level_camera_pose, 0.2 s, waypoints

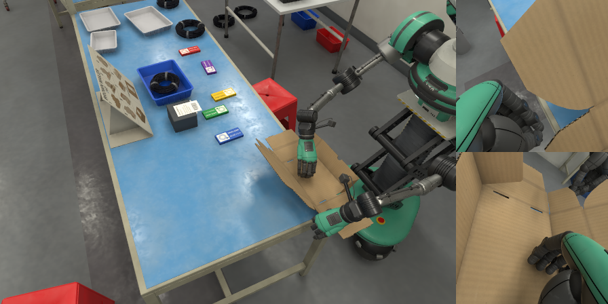R 341 1027 795, 0 100 0, 6 0 -100, 56, tips 12 11 124, 21 83 125, 4 82 125, -12 84 121, -27 86 109. L 333 994 532, 2 93 36, 93 -15 35, 0, tips 14 -41 124, 21 -51 125, 4 -49 125, -13 -51 122, -28 -85 109. Base. Camera 1794, 1 76 65, 100 -1 0
R585757449500600500506500400056t500500500i500500500m500500500r500500500l500500500 L583749383502593536593485535000t500500500i500500500m500500500r500500500l500500500 B500500500

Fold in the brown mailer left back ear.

R586760449501600500506500400055t503501501i500498500m500499500r500500501 L582750386491588546590486542000t501497499i500503499m501500500
